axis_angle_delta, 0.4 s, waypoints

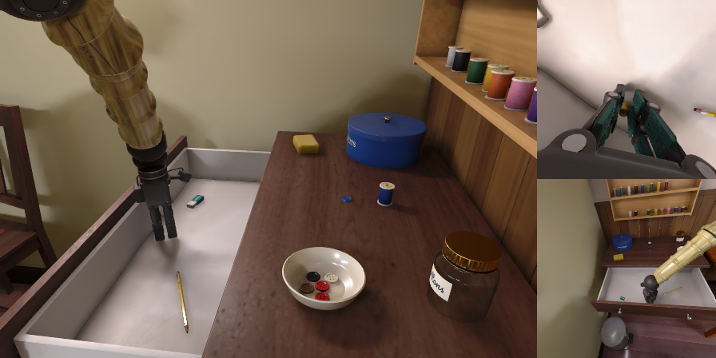R 699 -138 736, 4 -2 -100, -34 -94 0, 16. Camera 436 -906 1260, 54 71 -45, 80 -61 0

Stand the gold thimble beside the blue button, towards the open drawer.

position: 1.3 -1.4 15.6; rotation: -0.45 0.84 -0.32 0.1; gripper: 1.0
